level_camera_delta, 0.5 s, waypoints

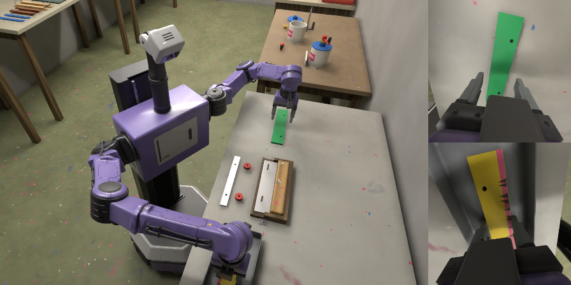R 53 855 326, 0 100 0, -95 0 32, 49. L 309 813 985, 0 100 0, 96 0 -27, 68. Base. Camera 871, 1 70 71, 100 -1 0

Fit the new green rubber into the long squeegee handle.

R500485500500501500515 L500511501
